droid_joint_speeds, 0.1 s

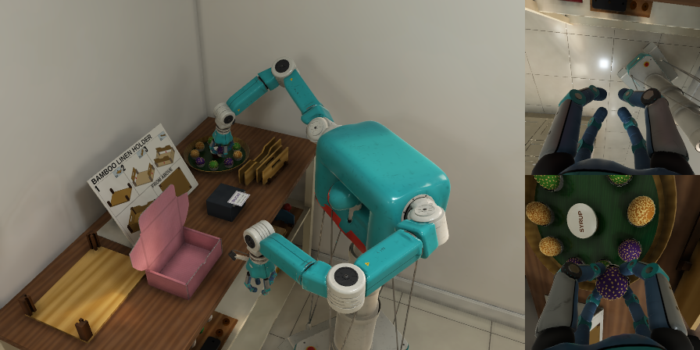R joints 44 115 -74 103 -88 57 99, 291 -672 95, 3 -25 -97, 7 97 -24, 30, tips 0 -22 122, 21 0 122, 0 22 122, -21 0 122. L joints 81 33 -72 91 -95 89 -16, 458 75 98, 0 0 -100, 0 -100 0, 26, tips 0 20 123, 19 0 123, 0 -19 123, -19 0 123. Torso joints 453. Base. Camera 861 974 1261, -34 -73 -60, -90 43 -2

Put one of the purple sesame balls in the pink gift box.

[0.15, -0.22, 0.34, 0.53, -0.41, 0.48, 0.83, 0.88, 0.000, 0.000, 0.000, 0.000, 0.000, 0.000, 0.000, 0.000, 0.000, 0.000, 0.000, 0.000, 0.00, 0.01, 0.00, 0.01, 0.00, 0.00, 0.00, 0.79, 0.000, 0.000, 0.000, 0.000, 0.000, 0.000, 0.000, 0.000, 0.000, 0.000, 0.000, 0.000, 0.000, 0.000, 0.000, 0.00]
